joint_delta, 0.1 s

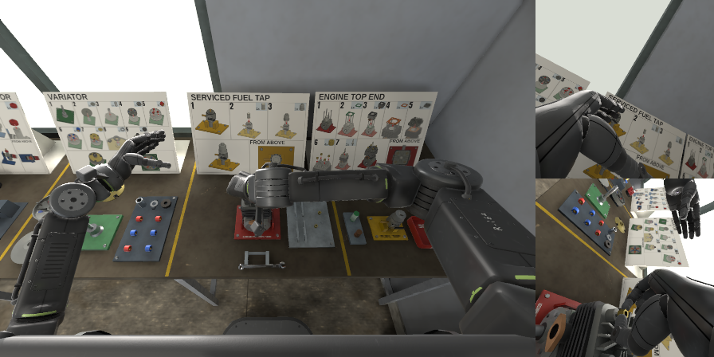R joints 67 23 -90 118 32 -68 29, 434 58 186, 31 -14 -94, 42 91 1, 1, tips 15 28 90, 16 47 91, 5 37 55, -8 35 49, -18 35 44. L joints -7 34 14 116 85 -37 32, 504 256 299, 38 -90 -22, -92 -35 -17, 81, tips 13 10 103, 18 -89 104, 3 -89 105, -11 -90 102, -24 -88 86. Torso joints 814. Base. Head 0 53. Camera 127 1 676, 60 0 -80, 0 -100 0

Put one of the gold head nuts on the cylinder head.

R500500499499499500500499t501506497i501494497m500501498r500501498l500500499 B500500500
